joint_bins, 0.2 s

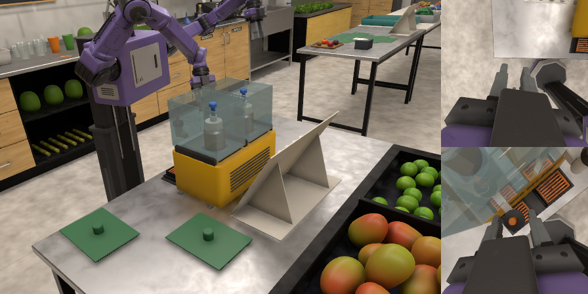R joints 142 -5 53 111 -44 -78 159, 415 -24 226, 34 -35 -87, -71 -70 0, 48. L joints 132 79 79 96 -31 -128 42, 474 429 427, 27 -12 -96, -40 -92 0, 26. Torso joints 736. Base. Camera 1040 -1212 718, -39 80 -45, 91 42 -4

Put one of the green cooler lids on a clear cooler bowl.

133 132 131 128 134 123 125 131 128 128 128 128 128 128 128 69 128 128 128 128
